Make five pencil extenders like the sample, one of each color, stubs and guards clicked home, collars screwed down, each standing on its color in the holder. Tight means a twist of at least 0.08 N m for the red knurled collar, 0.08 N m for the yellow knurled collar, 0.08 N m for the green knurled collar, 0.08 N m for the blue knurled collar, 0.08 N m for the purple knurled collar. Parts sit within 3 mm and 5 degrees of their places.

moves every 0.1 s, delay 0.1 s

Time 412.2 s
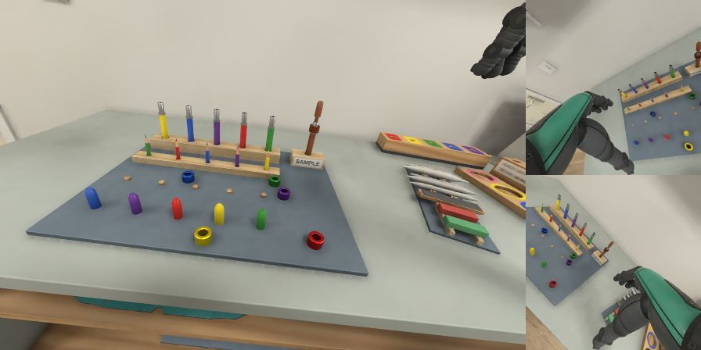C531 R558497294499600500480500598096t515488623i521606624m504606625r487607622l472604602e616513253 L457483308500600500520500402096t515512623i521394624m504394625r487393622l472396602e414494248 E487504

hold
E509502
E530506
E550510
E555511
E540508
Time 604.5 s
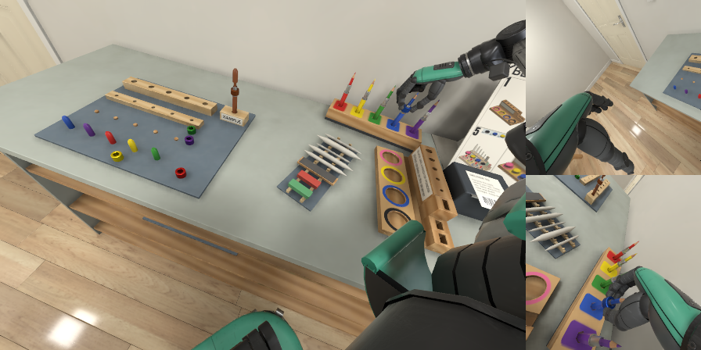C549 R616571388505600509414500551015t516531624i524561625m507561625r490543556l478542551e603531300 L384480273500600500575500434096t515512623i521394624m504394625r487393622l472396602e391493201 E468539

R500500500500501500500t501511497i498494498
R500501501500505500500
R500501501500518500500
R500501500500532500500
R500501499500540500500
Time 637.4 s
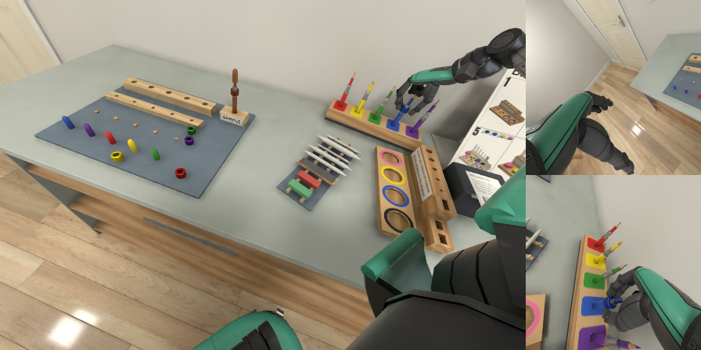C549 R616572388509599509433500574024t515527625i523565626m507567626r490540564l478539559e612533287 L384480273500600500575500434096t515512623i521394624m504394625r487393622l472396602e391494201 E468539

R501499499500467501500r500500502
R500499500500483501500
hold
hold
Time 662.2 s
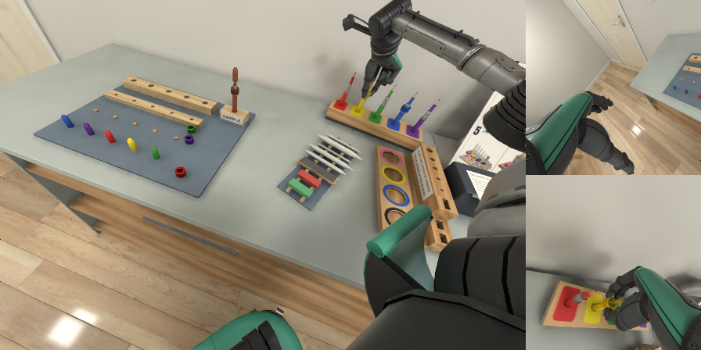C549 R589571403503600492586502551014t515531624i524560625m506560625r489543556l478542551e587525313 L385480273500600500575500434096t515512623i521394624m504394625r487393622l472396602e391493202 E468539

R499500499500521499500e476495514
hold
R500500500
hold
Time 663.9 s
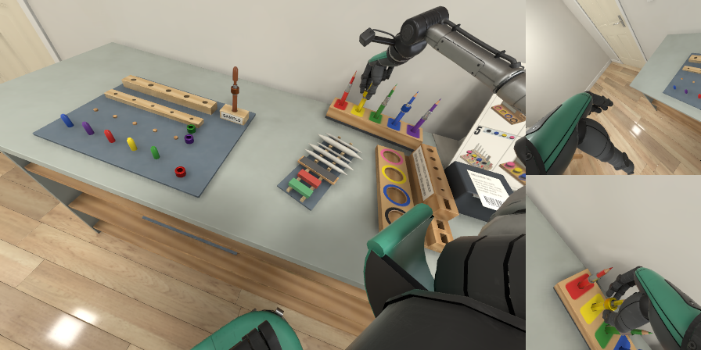C549 R588571402511599501489500599023t515528624i524565626m506565625r490542558l478541553e606532295 L385480273500600500575499434096t515512623i521394624m504394625r487393622l472396602e391493202 E468539

R503499499500451501500t500500501r500499505l501500503
R503499499500453501500r500500504l500500503
R502499499501456501500l500500502e480488524
R502498499501459501500r500500502
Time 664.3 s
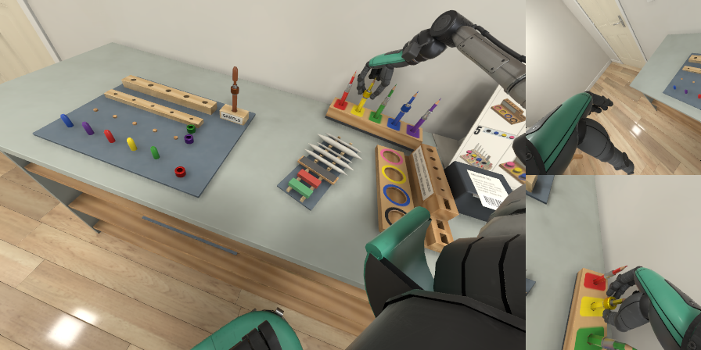C549 R589571402508599509428499570023t515528625i524566626m506566625r490540564l478540557e601530301 L385480273500600500575500434096t515512623i521394624m504394625r487393622l472396602e391493201 E468539

R501497500501472501500r500500502
R499500500500488500500l500500501
R500500500
R500499500500500500500
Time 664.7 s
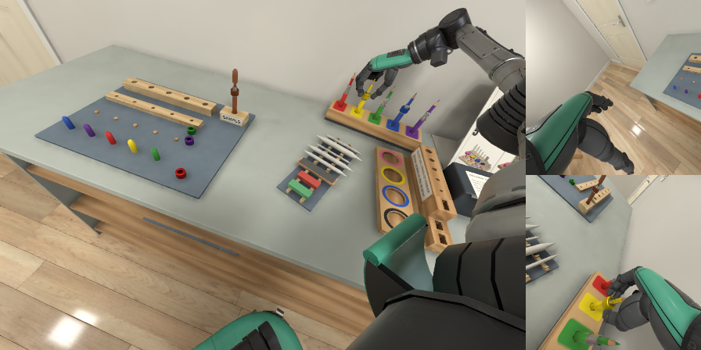C549 R589572402504599512410498543023t515528625i524566626m506566625r490540566l478540559e594528308 L384481273500600500575499434096t515512623i521394624m504394625r487393622l472396602e391494201 E468539

Rl501499501
Rt500503500i500497500m500498500
R500500499500501500500t500507500i500494500m500495500
R500500498500503500500i500494500m500495500
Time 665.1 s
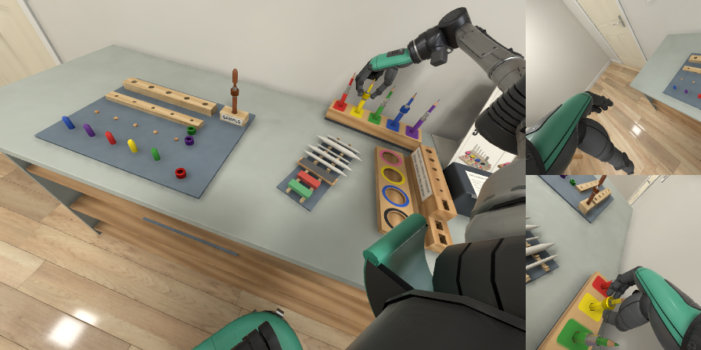C549 R589571403504599512410498543021t515529625i524564626m506565625r490540566l479539560e594528308 L384480273500600500575500434096t515512623i521394624m504394625r487393622l472396602e391494201 E468539

R500501498500516500500t500502500i500498500m500495500
R500502499500532499500t501504499i499497499m500499500
R499502499500543500500t502509497i499495498m500497498r500500499l500500499
R498500500501547501500t502514496i499493498m499496498r500500497l500500497
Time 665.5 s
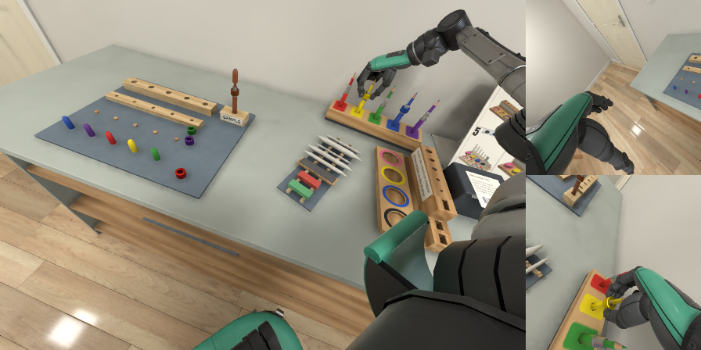C549 R589572402508599510427499569016t514531625i524562626m507562626r490540566l479539560e604531298 L384480273500600500575499434096t515512623i521394624m504394625r487393622l472396602e391494201 E468539

R498500501501548500500t503515496i499492498m499494498l501500497
R497500502501549500500t503514496r500500497
R498500502501551500500r500500497l501501497
R499500502500553500500m500495497
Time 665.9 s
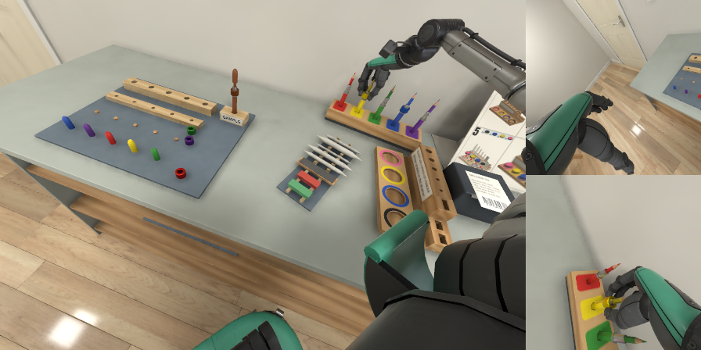C549 R588572402511599503489498599014t514532625i525562626m506561626r490540563l479539557e607532295 L384480273500600500575500434096t515512623i521394624m504394625r487393622l472396602e391494202 E468539

R499500502500555499500
R499500502500556499500r500500497l500500498e473488531
R500499502500556499500
R501499502500557499500
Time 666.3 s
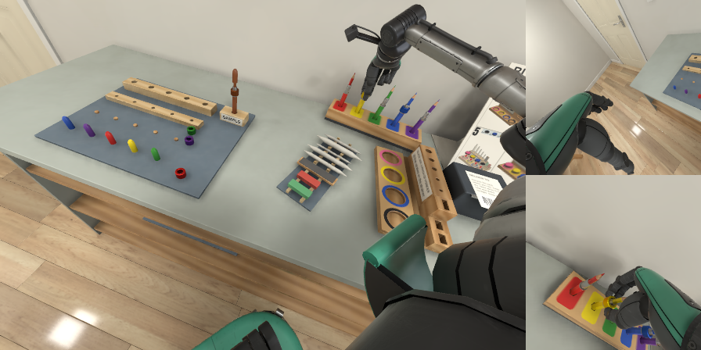C549 R588572403508600494562499578014t514533625i525562626m506562625r490540560l479540554e596529306 L384481273500600500575500434096t515512623i521394624m504394625r487393622l472396602e391494201 E468539

R500500501500555499500t504513496r500501498l500501498e447490538
R499499500499538499500
R499498500499517499500
R500499499i498491497r499501499l500501499
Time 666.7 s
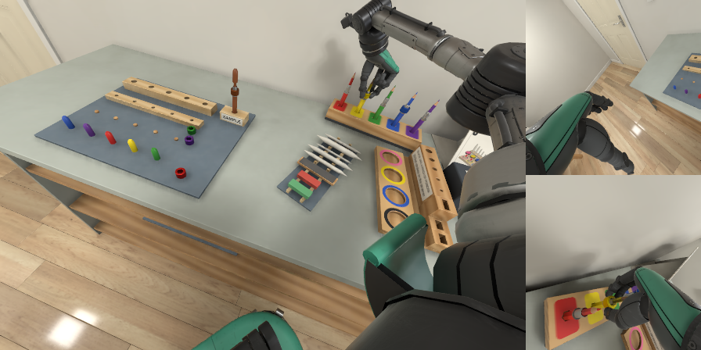C549 R588572402502599490597500526014t514533625i525562626m506561625r490541557l479541552e581525316 L384480273501600500575499434096t515512623i521394624m504394625r487393622l472396602e391493201 E468539

hold
hold
Rr500502499
hold
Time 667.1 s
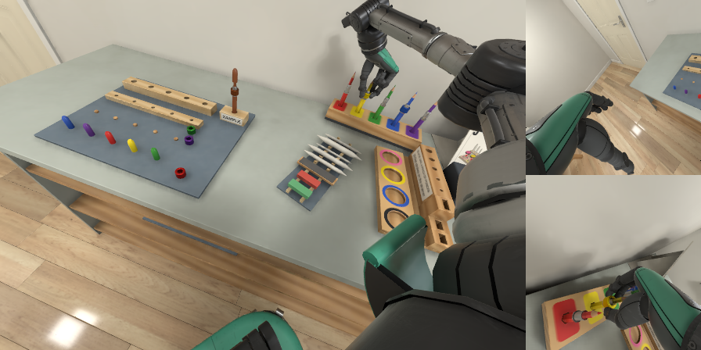C549 R588572402503599490597500525014t515533625i525562626m506561625r490541557l478542551e581526317 L385480273500600500575500434096t515512623i521394624m504394625r487393622l472396602e391493202 E468539

Rt502508498i499495498m500497499r500501500
R500499500500499500500t500501500i500499500m500499500r500499500
R500499500500489500500t500499500i500501500m500501500
R500500500500469500500t500498500i500501500m500502500r500499500
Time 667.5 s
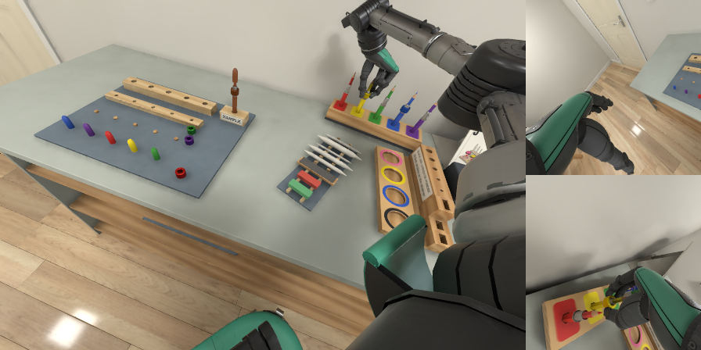C549 R588572402503599490596500527016t514532625i525563626m506562625r490542556l478542551e583526316 L384480273500600500575500434096t515512623i521394624m504394625r487393622l472396602e391493201 E468539

R500500498500453501500t500498500i500502500m500502500
R500500497500446501500t500498500i500503500m500503500
R500500497500444501500t500497500i500503500m500503500
R499500498500444500500m500502500r500499502l500499502
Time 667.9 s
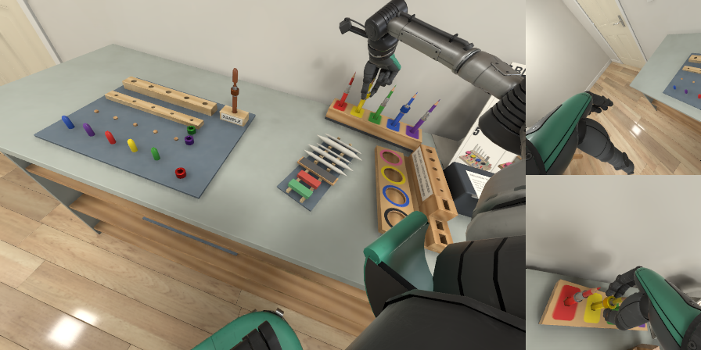C549 R588572402509599494559499581021t514529625i525566626m506565625r490541556l478542551e600530302 L384480273500600500575500434096t515512623i521394624m504394625r487393622l472396602e391493202 E468539

R500500498500445500500i499500500r500499504l500499503
R501500498500446501500i499499499r500499507l501497504
R502500498500448501500l501499505
R502499499500450501500t501500500r500500504
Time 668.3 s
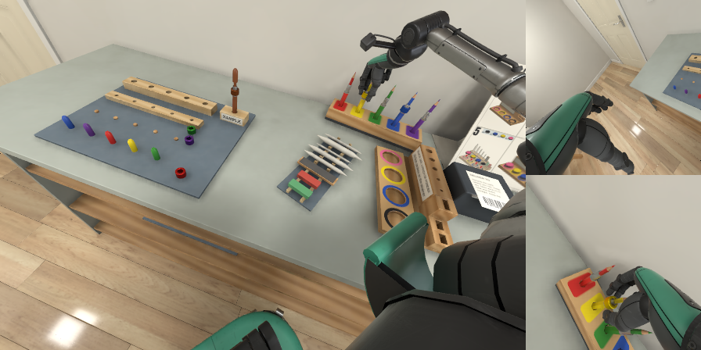C549 R588572402512599502484500599024t514527625i524566626m506566625r490540562l479539554e607532295 L384480273500600500575499434096t515512623i521394624m504394625r487393622l472396602e391493201 E468539

R502499499500451501500r500500502l500500503
R502499499500453501500r500500502
R502500499500456501500l500500502e477490527
R501499500501462501500
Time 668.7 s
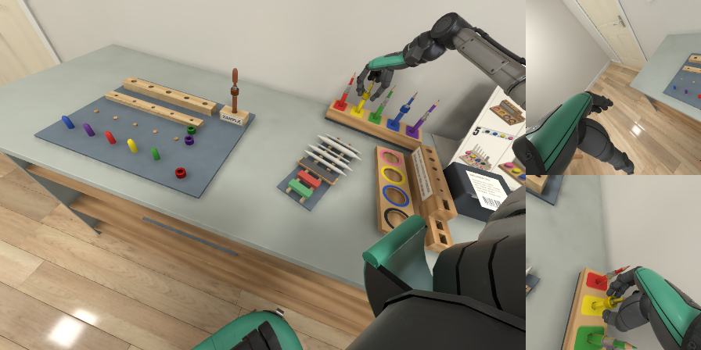C549 R589572401508599510425500566024t515527625i524566625m506566625r490540565l479539558e601530302 L384480273500600500575500434096t515512623i521394624m504394625r487393622l472396602e391493201 E468539

R500497500501478501500
R500500500500492501500
hold
hold
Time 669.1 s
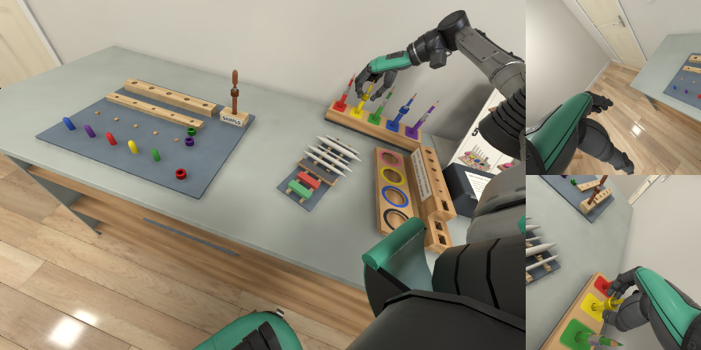C549 R589572402504599513409498542024t515527625i524566625m506566625r490540565l479540559e595529308 L384481273500600500575499434096t515512623i521394624m504394625r487393622l472396602e391494201 E468539

R500499500500502499500t500505499i500497500m500496500r500500501
R500499501500505499500t500507499i500496500m500495500
R499499501500519500500t500506500i500496500
R499500500500534500500t500499500i500496500m501500500
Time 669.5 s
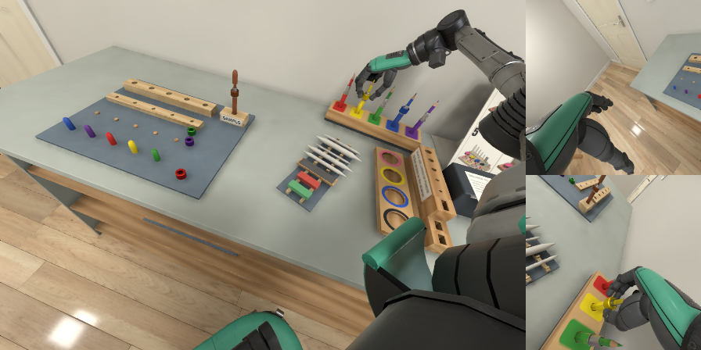C549 R589572402505599512412499548018t515531624i524563625m506563626r490540566l479540559e598530304 L384481273500600500575500434096t515512623i521394624m504394625r487393622l472396602e391494201 E468539

R499500500500542500500t500501499i499500500m500498499
R498500501501546500500t501506498i499499499m500496498r500500499l500500499
R498500501501548500500t501511497i499497499m499494498r500500497l500500497
R498499501501549500500t501512497i500495499m500494498l501500497
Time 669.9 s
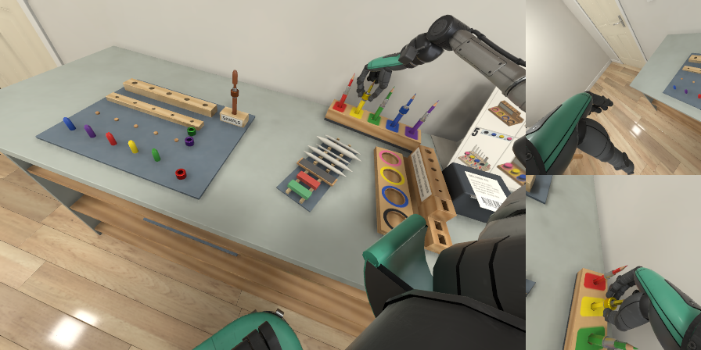C549 R588573402511599506456499590017t515531624i523562625m506563625r490540566l478540559e606532295 L384481273500600500575500434096t515512623i521394624m504394625r487393622l472396602e391494201 E468539

R499499502501551500500r500500497
R499499502500553500500t501510497i499495498m500493497r500500497l501501498
R499499502500555500500l500500498
R500499502500556499500r500500497l500500498e470487531 Le501500500
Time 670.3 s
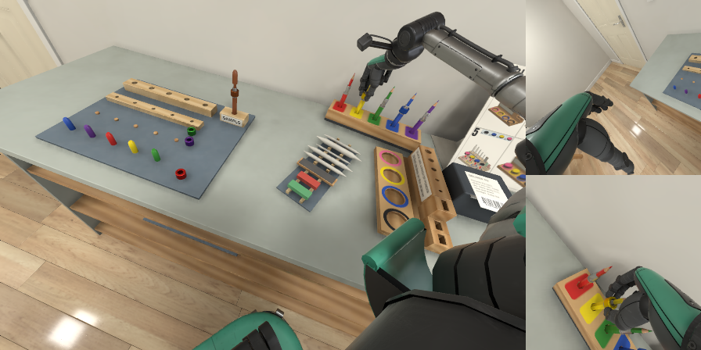C549 R588573403510599498528499596015t515532624i524561625m506563625r490540562l479540556e602531300 L384481273500600500575500434096t515512623i521394624m504394625r487393622l472396602e391494201 E468539

R500499502500557499500m500494498r500500497l500500498
R502497502500558499500
R501498501499555499500r500501497l500501498
R499498499499536499500
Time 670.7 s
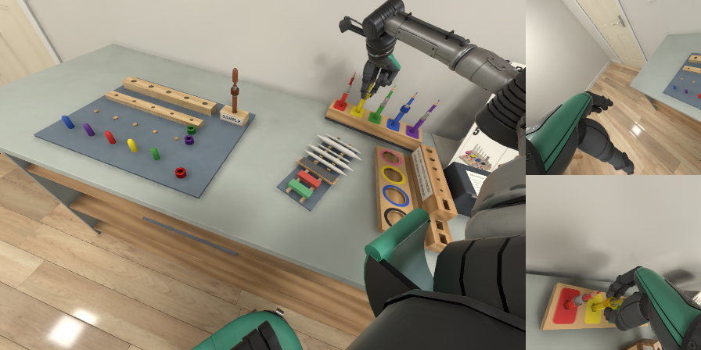C549 R588572403505599491589500545015t514532624i523561625m506563625r490540559l479540553e585526315 L385480273500600500575500434096t515512623i521394624m504394625r487393622l472396602e391493201 E468539

R499498499499515499500
Rr500501499l500501499
hold
R499499499
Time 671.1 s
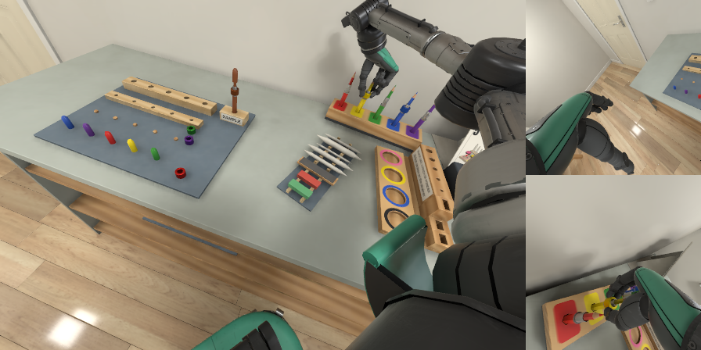C549 R588572403503599489597500524015t514532624i523561625m506563625r490541557l478541552e580525317 L385480273500600500575500434096t515512623i521394624m504394625r487393622l472396602e391493201 E468539

Rr499501499l500500499
R499499499500499500500t501505499i500498500m500496499r500501499
R500499499500498500500t500501500i500499500m500499500r500499500l500500501
R500499500500489500500t500499500i500501500m500501500r500499501l500500501
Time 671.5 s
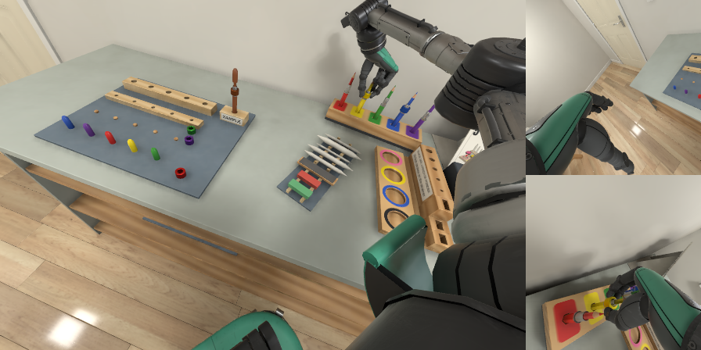C549 R588572403503599489597500525016t515532624i524562625m507563626r490542556l478542551e580525317 L384480273500600500575500434096t515512623i521394624m504394625r487393622l472396602e391493201 E468539

R500500499500469500500t500498500i500501500m500502500
R500500498500453501500t500498500i500502500
R500500497500447501500
R500500497500445501500m500501500
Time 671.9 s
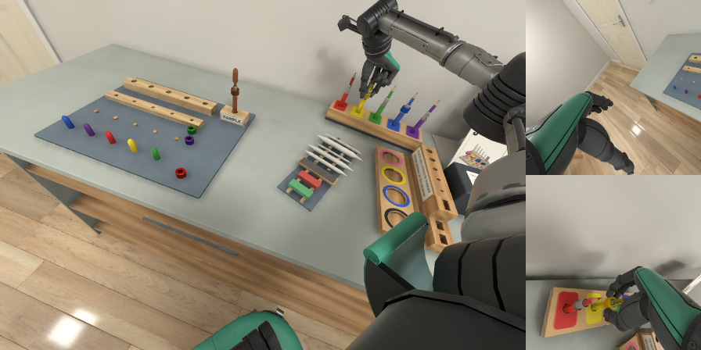C549 R588572403508599492574499568020t514530624i524563625m507565626r490541557l478542552e596528306 L384480273501600500575499434096t515512623i521394624m504394625r487393622l472396602e391493201 E468539

R500500498500444501500t500499500i500501500m500501499r500499504l500500501
R500500498500444501500i500501500l501497503
R501500498501446500500l501498504
R502500498501449501500t501499500i500501500r500500502l500499502
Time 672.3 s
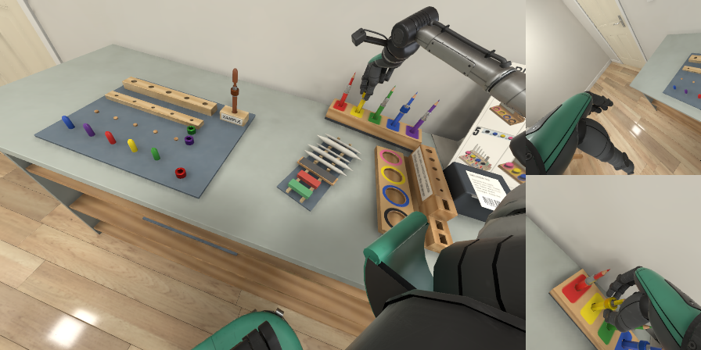C549 R588572402512599500503499600022t514529624i524564625m507566625r490540561l478540554e606532295 L384480273501600500575499434096t515512623i521394624m504394625r487393622l472396602e391493201 E468539

R502500499500450501500r500500502l500500502
R502500499500451501500i500501500r500500502
R502500499500453501500r500500502
R503499499500455501500r500500502l501500502e476489527
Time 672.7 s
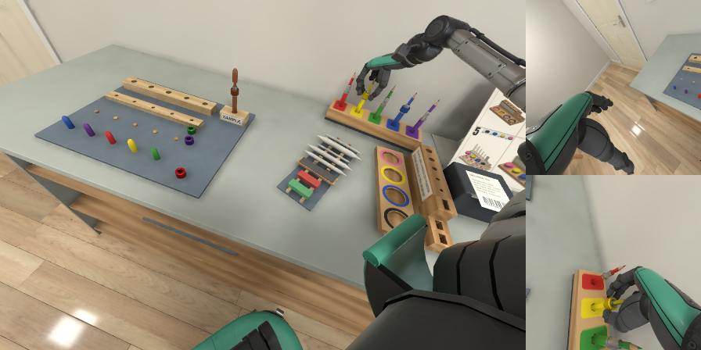C549 R589572402509599509437499577023t515528624i524565625m507566625r490540563l478539556e604531299 L384480273500600500575500434096t515512623i521394624m504394625r487393622l472396602e391493201 E468539

R501498500501462501500r500500502
R500497501501478501500r500500502
Rr500500502l500500502
hold
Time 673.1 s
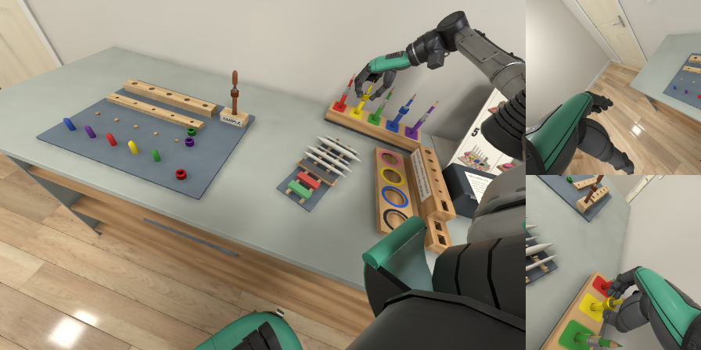C549 R589573402504599513410498543023t515528624i524566625m507566625r490540565l479539558e595529308 L384481273500600500575499434096t515512623i521394624m504394625r487393622l472396602e391494201 E468539

hold
R501499499500501500500t500503500i500497500m500497500
R500499499500505500500t500504500i500496500m500496500
R500500500500520499500m500496500
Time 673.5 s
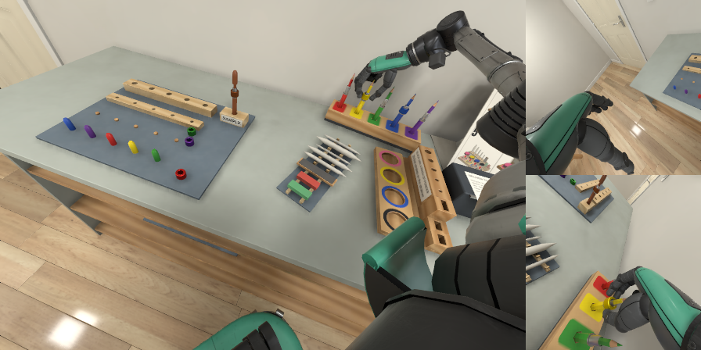C549 R589573402504599513410498544021t515529624i524564625m507565625r490540566l479539560e596529307 L384481273500600500575500434096t515512623i521394624m504394625r487393622l472396602e391494201 E468539

R499500500500535499500t500501500i500496500m500495500
R499500500501544500500t500502500i499500500m500499500
R498499500501547501500t501506498i499498499m500498499r500500498l500500499
R498499501501548501500t502511497i499497499m499496498r500500497l501500497
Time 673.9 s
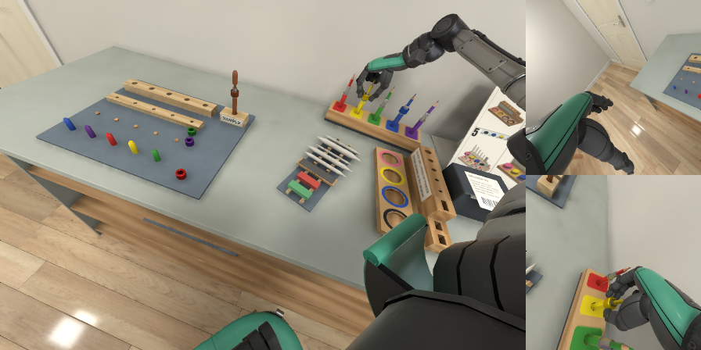C549 R589573402510599508443499582018t515530625i524562625m507563626r490540566l479539560e606532296 L384481273500600500575500434096t515512623i521394624m504394625r487393622l472396602e391494201 E468539

R498499502501549500500i499496499m499494497
R499499502501551500500t501509498i499495499m499493497r500500497
R499499502500553500500r500500497l500500498
R500499502500555499500l500500498
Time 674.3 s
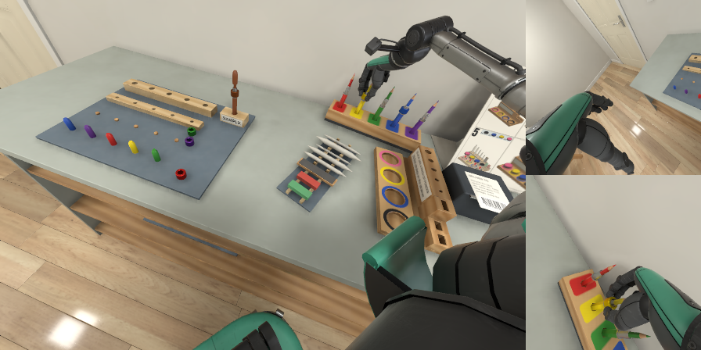C549 R588573403511599501511498599015t516532624i523561625m506563625r490540563l479539557e605532298 L384481273500600500575499434096t515512623i521394624m504394625r487393622l472396602e391494201 E468539

R500499502500556499500t500509497r500500497l500500498e470487532 Le501500500
R501499501500557499500t500510497r500500497l501501498
R502497501500557499500
R501498500499553499500i500496499r500501497l500501498
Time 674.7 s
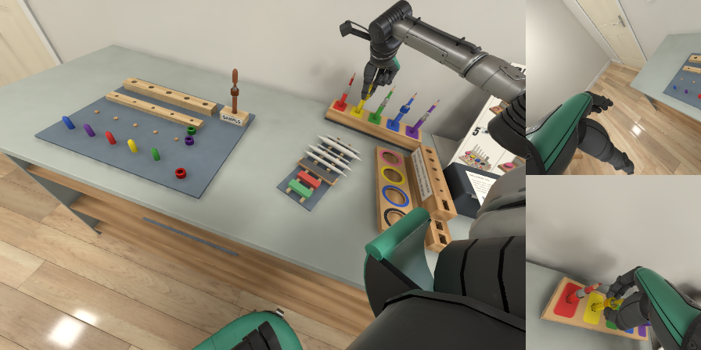C549 R588572403507599493580499561015t515532624i523561625m506563625r490540559l479540554e590526311 L384480273500600500575499434096t515512623i521394624m504394625r487393622l472396602e391493201 E468539

R500498499499534499500
hold
R500498499500502500500t501508498i500497499r499501499l500501499
Rt500506498i499498499m500495498
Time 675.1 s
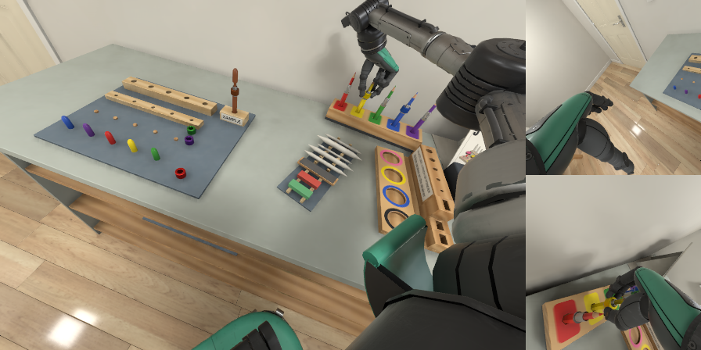C549 R588572403503599489597499525015t515532624i524561625m506563625r490541557l479541552e580525317 L384480273500600500575499434096t515512623i521394624m504394625r487393622l472396602e391493200 E468539

Rt500505499m500496499
R500499499500499499500t500502500i500499500m500499500r501500500l500499500
R500499499500494500500t500499500i501500500m500501500
R500499499500477500500i500501500m500501500
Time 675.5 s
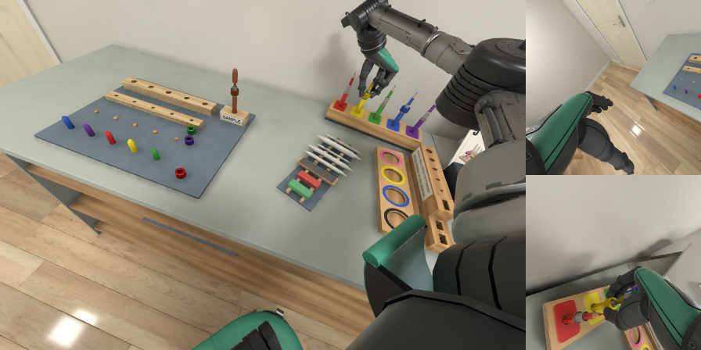C549 R588572403504599490597499526016t515531624i524561625m506564626r490541557l478541552e581526316 L384480273500600500575499434096t515512623i521394624m504394625r487393622l472396602e391493201 E468539

R500500498500459500500t500498500i500502500m500502500
R500500498500448500500i500503500
R500500498500445501500i500502500
R500500498500444501500
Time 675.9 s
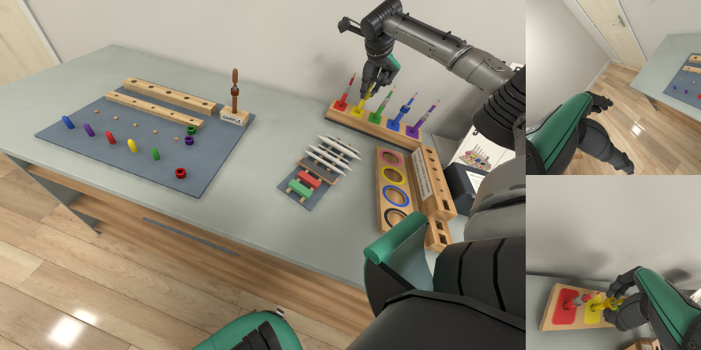C549 R588572403510599494565498576021t515529624i524564625m506566626r491541557l478541552e599529304 L384480273501600500575499434096t515512623i521394624m504394625r487393622l472396602e391493201 E468539

R500501497500444501500t500499500i500501500r499499504l500500502
R500500498501446500500i500502500l501499505
R501500498501449501500
R501500499501451501500t500499500r500500505
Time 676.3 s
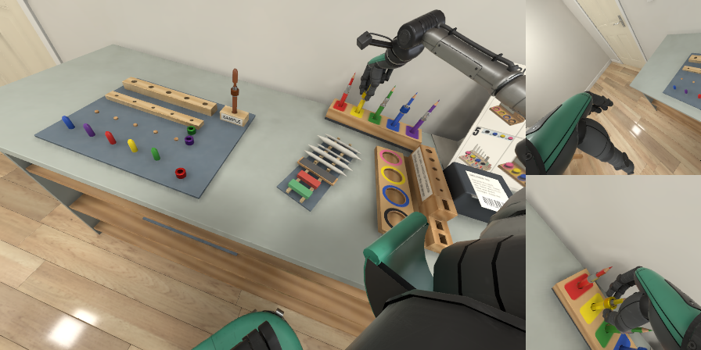C549 R588572402512599503493498600022t515529624i524565625m506566626r490540560l479540555e607533295 L384480273501600500575499434096t515512623i521394624m504394625r487393622l472396602e391493201 E468539

R502500499500451501500l500500502
R502499499500452500500l500500502
R502499500500454500500r500500502e481491524
R502499500500456501500l500500502
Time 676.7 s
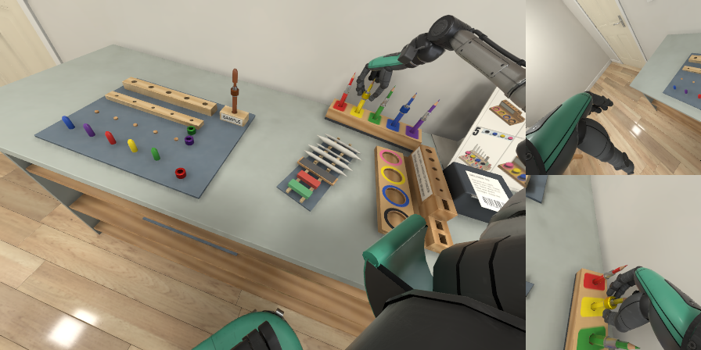C549 R589572402508599510431498572023t515528624i524566625m506566626r490540564l479540558e603531300 L384480273500600500575500434096t515512623i521394624m504394625r487393622l472396602e391493201 E468539

R501497500501469501500
R499499500501486500500r500500501
hold
hold
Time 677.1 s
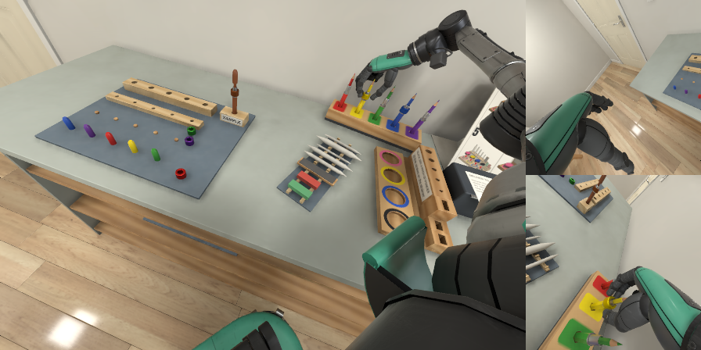C549 R589572402504599514410498543023t515528624i524566625m506566626r490540566l478540559e595529307 L384481273500600500575499434096t515512623i521394624m504394625r487393622l472396602e391493201 E468539

R501500499500502500500t500501500m500498499
R500501499500505500500t500505500i500496500m500494499
R500501499500520500500
R499501500500535500500i500496500
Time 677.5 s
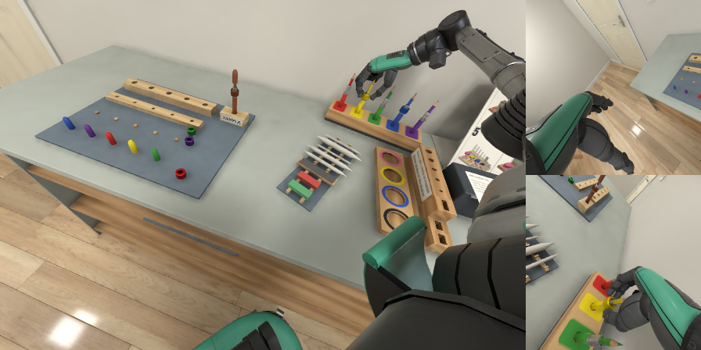C549 R589572402505599513412498548019t515530624i524564625m506563625r490540566l478540560e599530303 L384481273500600500575499434096t515512623i521394624m504394625r487393622l472396602e391493201 E468539

R499500499500543500500t500501500i499500500m501500500
R498499500501546500500t501505498i499499499m500498499r500500499
R498499501502547500500t502509497i499497499m500496498r500500497l500500498
R498499502501548500500t502512496i500494498m499493497l501500497
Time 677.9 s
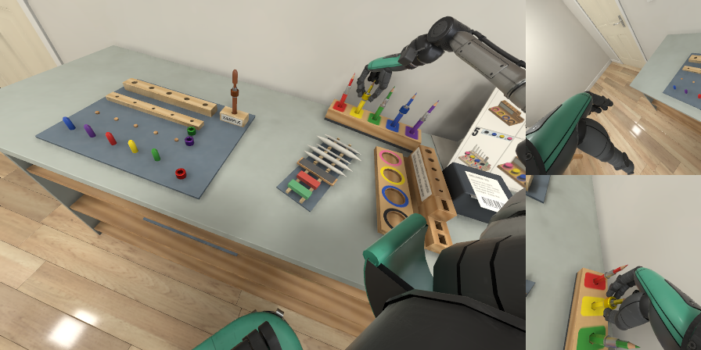C549 R589573402511599507457498590017t514531624i523564625m506563625r490540566l478540559e607533294 L384481273500600500575499434096t515512623i521394624m504394625r487393622l472396602e391493201 E468539

R498499502501548500500r500500497
R499499502501551500500t502510498r500500497l501501498
R499498502501554500500i499495499r500500497l500500498
R499498502500556499500m500495498r500500497l500500498e472490532
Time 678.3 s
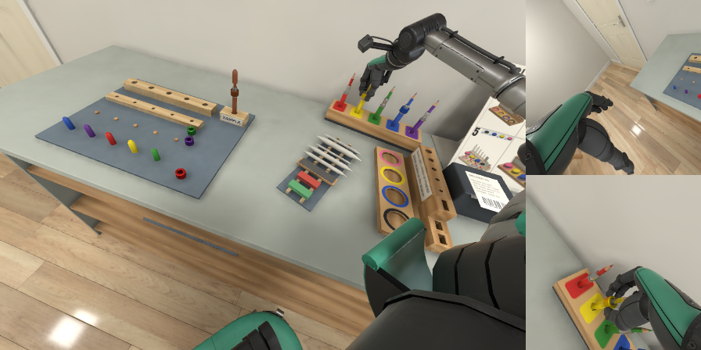C549 R588573402511599499527498596015t515532624i524563625m506562625r490540562l479540556e603532299 L384481273500600500575500434096t515512623i521394624m504394625r487393622l472396602e391493201 E468539

R500498502500556499500
R500497502500557499500t502510497r500501497l500501498
R500498501500555499500
R499498500500538499500
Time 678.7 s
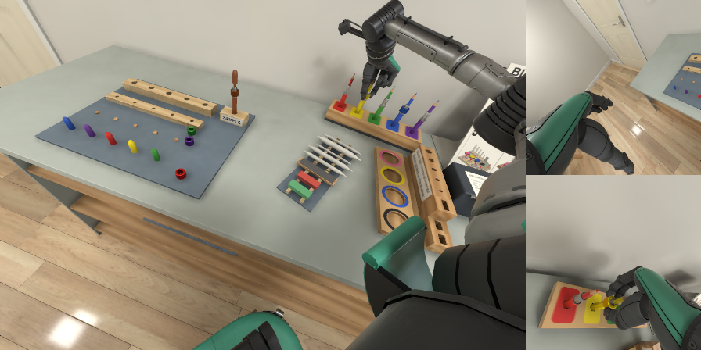C549 R588573403506599491588499547015t515532624i524563625m506562625r490540559l479540554e586528314 L384481273500600500575500434096t515512623i521394624m504394625r487393622l472396602e391493201 E468539

R499498499499517499500r499501498l500501498
hold
hold
Ri499494498r500502499l500500499
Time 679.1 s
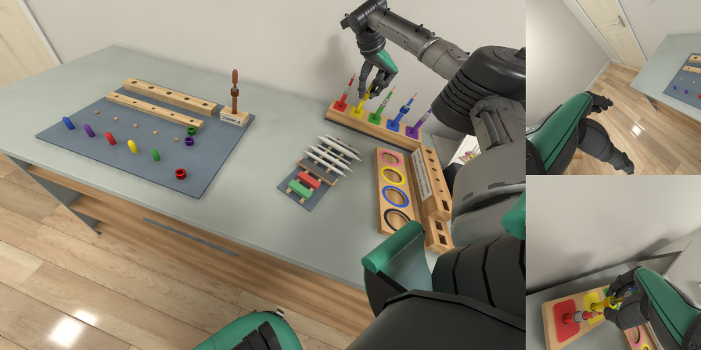C549 R588573403504599489597499524015t515532624i524563625m506562625r490541557l478542552e580528317 L384481273500600500575500434096t515512623i521394624m504394625r487393622l472396602e391493201 E468539

Rt501508497i499495498r500501499
R500499500500499500500t500503499i500498499m500498499
R500499500500497500500t500499500i500501500m500501500r500499501l500500501
R500499499500480500500t500499500r500499501e524499487
